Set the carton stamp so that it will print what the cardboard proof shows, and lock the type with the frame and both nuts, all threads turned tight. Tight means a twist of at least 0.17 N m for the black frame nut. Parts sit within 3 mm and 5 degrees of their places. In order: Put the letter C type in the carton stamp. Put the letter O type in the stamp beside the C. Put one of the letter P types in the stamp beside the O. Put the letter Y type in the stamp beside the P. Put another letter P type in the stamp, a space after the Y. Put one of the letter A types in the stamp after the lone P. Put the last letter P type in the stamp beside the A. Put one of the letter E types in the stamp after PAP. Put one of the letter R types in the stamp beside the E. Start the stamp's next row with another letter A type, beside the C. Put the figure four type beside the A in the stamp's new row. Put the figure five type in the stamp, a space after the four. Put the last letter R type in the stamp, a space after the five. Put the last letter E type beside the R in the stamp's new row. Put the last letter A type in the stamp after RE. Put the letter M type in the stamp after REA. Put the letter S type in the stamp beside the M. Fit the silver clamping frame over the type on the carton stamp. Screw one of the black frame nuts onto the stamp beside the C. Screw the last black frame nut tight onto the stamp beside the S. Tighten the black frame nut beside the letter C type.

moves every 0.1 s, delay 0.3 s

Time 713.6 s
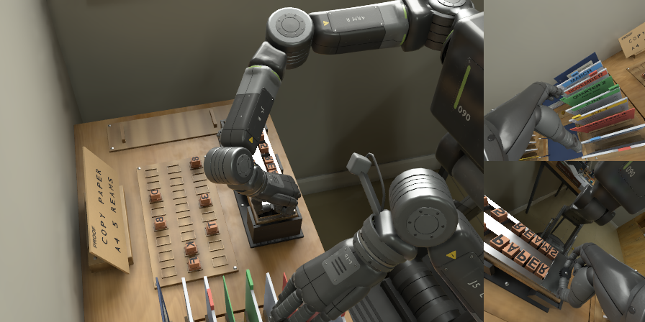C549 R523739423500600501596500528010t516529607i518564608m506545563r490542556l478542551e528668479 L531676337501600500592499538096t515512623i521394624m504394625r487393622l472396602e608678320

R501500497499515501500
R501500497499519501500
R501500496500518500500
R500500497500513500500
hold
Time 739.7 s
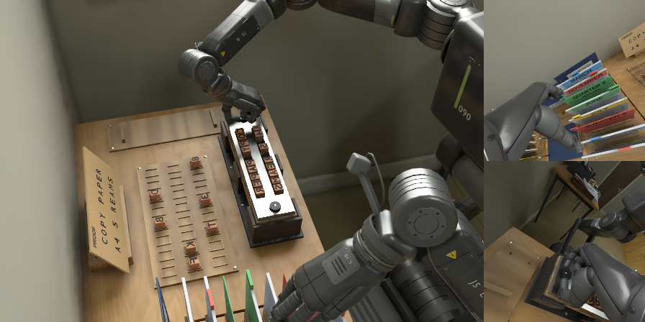C549 R506739491501600501599499517010t513529607i519563608m506545563r490542556l478541551e536665528 L531676337501600500592499538096t515512623i521394624m504394625r487393622l472396602e608678320

Rt511522487r500501500
hold
hold
R501500496499508500500
R500500495499515500500
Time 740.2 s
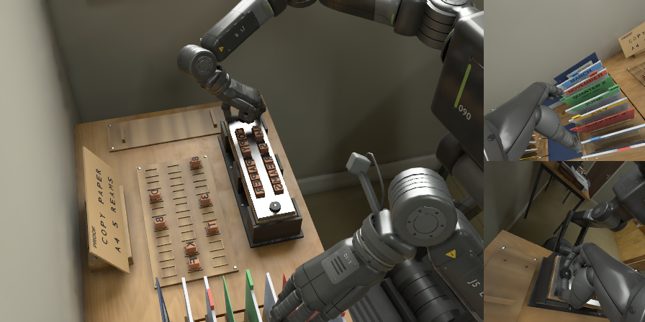C549 R506739491500600501600500504010t512530607i519563608m506545563r490543556l478541551e537665530 L531676337501600500592499538096t515512623i521394624m504394625r487393622l472396602e608677320

R500500495499519501500
R500500494500517501500
R499499494500512501500
R499499493
hold
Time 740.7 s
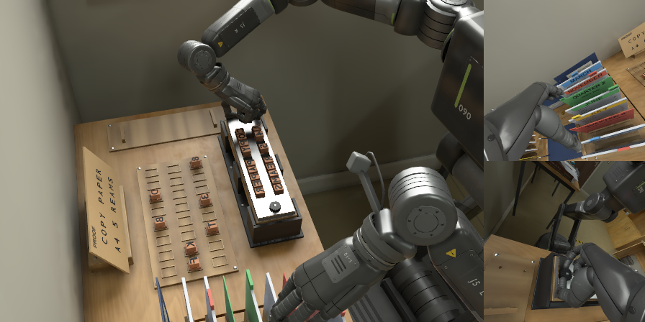C549 R506739492500600500599500486010t517529607i519563608m506545563r490543556l478541551e538665532 L531676337500600500592500538096t515512623i521394624m504394625r487393622l472396602e608677320

hold
hold
R499500494t503513494i501487494
Rt500501500i500498500
R499500495t500499500i500501500
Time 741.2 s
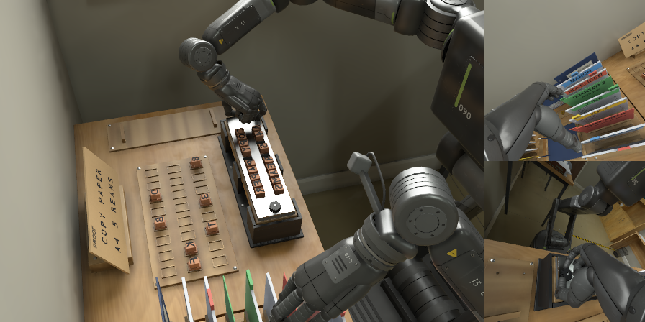C549 R506739492500600501598500479010t518529607i519563608m506545563r490543556l478541551e539666533 L531676337500600500592500538096t515512623i521394624m504394625r487393622l472396602e609678320

R499500496t500498500i500502500
R500500499t499497500i500502500
Rt499496501i500502500
R502499502t498492500i498509500m500499504r500499502l500499502
R502498501t497489501i498512500m500500506r500498506l501498505
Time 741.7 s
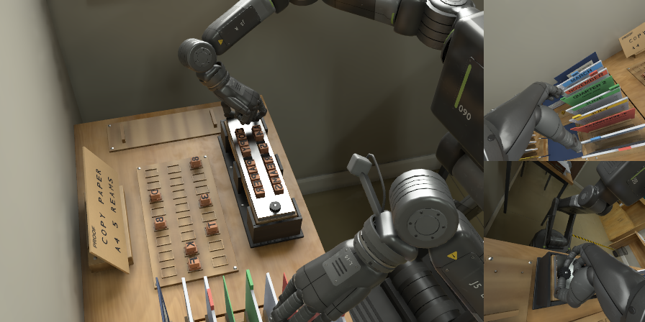C549 R505739491500600500598500479012t519528607i519565608m506545563r490543556l478541551e539666533 L531677336501600500592499538096t515512623i521394624m504394625r487393622l472396602e609678320

R501493501t497489500i497512499m500500506r500499504l500499504
R501486500t499496499i497507499m500500506r500497504
R502475500t501502499i499500500m500499505r500498504l500500502
R505466500i500496500m500499504
R510459501
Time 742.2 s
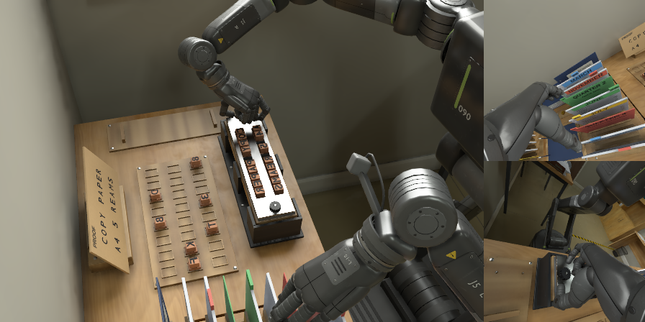C549 R505738491500600501598500478031t515515607i517578607m506544569r490541561l478540555e539665534 L531676337501600500592499538096t515512623i521394624m504394625r487393622l472396602e609677320

R517456503r500501501l501500502
R524458505t500501500r500501501
R528464507r500501501
R528471506l500500501
R525477505
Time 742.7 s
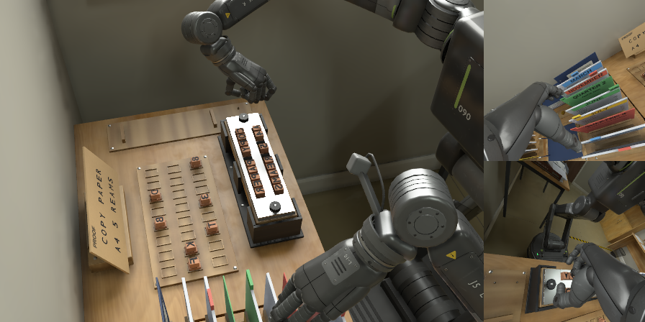C549 R510720492499600500598501478025t516519607i516575607m506543574r490540565l478540558e543660539 L531676337501600500592499538096t515512623i521394624m504394625r487393622l472396602e609677320

R520483504
R514487503
R508492501l501499501
hold
hold
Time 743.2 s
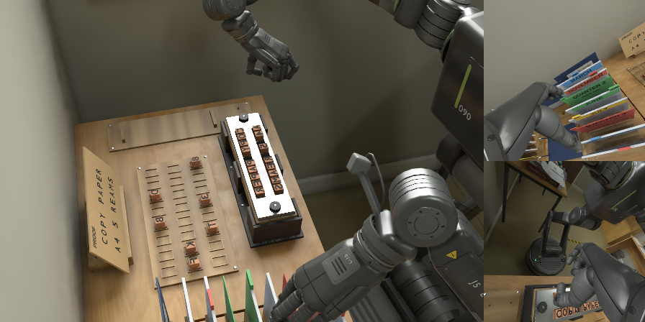C549 R521708495499600500598501478025t516519607i516575607m506543574r490540566l478540559e551657548 L531676337501600500592499538096t515512623i521394624m504394625r487393622l472396602e608677320

hold
hold
hold
hold
hold
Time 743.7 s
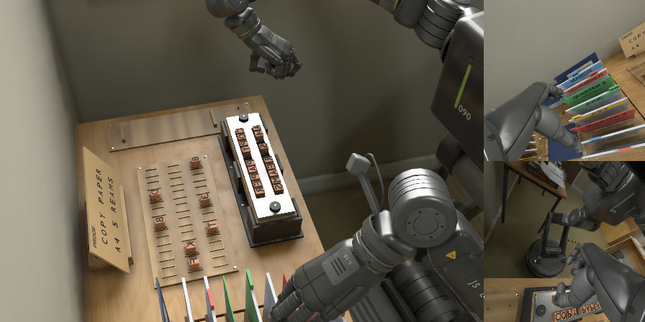C549 R522707496500600500598500478025t516519607i516575607m506543574r490540566l479539560e552657549 L531677337501600500592499538096t515512623i521394624m504394625r487393622l472396602e608677320

hold
hold
hold
hold
hold
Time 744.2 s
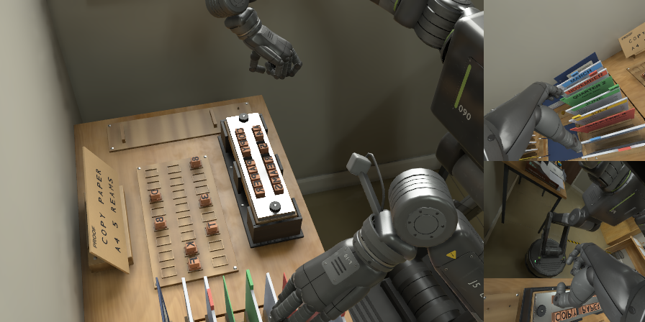C549 R522707496500600500598500478025t516519607i516575607m506543574r490540566l479539560e552657549 L531676337501600500592499538096t515512623i521394624m504394625r487393622l472396602e608677320

done
